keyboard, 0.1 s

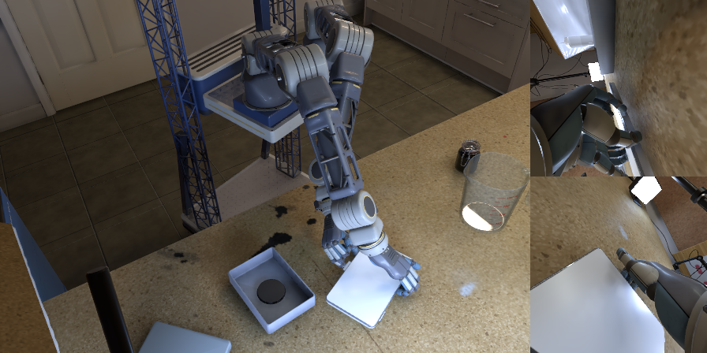R 213 908 621, -4 100 3, 83 5 -56, 0, tips 54 80 67, 19 69 88, 4 71 93, -11 67 89. L 124 891 669, 54 71 -46, 57 10 82, 28, tips 14 -4 103, 17 -52 105, 6 -37 62, -8 -28 56. Camera 909, -5 67 74, 100 8 0

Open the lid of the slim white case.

L> z3 index 1 -2 0
